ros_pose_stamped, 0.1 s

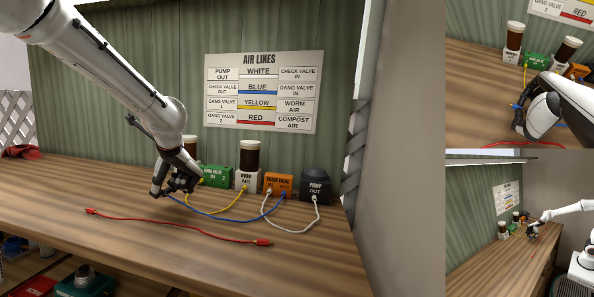R 580 67 47, -3 35 -94, 98 -19 -10, 0, tips 25 51 154, 27 78 156, 9 64 89, -14 60 80, -31 59 73. Base. Camera 6 -312 329, 93 32 -19, 34 -94 4
pose: {position: {x: 0.5801, y: 0.0675, z: 0.0474}, orientation: {x: -0.765, y: -0.618, z: -0.102, w: 0.148}}
gripper: {position: 0.0000}
thumb: {thumb_x: 0.0251, thumb_y: 0.0505, thumb_z: 0.1545}
index: {index_x: 0.0269, index_y: 0.0780, index_z: 0.1560}
middle: {middle_x: 0.0093, middle_y: 0.0639, middle_z: 0.0892}
ring: {ring_x: -0.0144, ring_y: 0.0598, ring_z: 0.0796}
little: {little_x: -0.0311, little_y: 0.0594, little_z: 0.0726}
base: {forward: 0.0000, left: 0.0000, turn_left: 0.000}

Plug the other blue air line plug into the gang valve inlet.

pose: {position: {x: 0.5934, y: 0.0621, z: 0.0537}, orientation: {x: -0.813, y: -0.556, z: -0.104, w: 0.141}}
thumb: {thumb_x: 0.0280, thumb_y: 0.0726, thumb_z: 0.1428}
index: {index_x: 0.0302, index_y: 0.0579, index_z: 0.1437}
middle: {middle_x: 0.0093, middle_y: 0.0634, middle_z: 0.0894}
ring: {ring_x: -0.0147, ring_y: 0.0596, ring_z: 0.0794}
little: {little_x: -0.0304, little_y: 0.0589, little_z: 0.0731}
base: {forward: -0.0001, left: 0.0000, turn_left: 0.000}
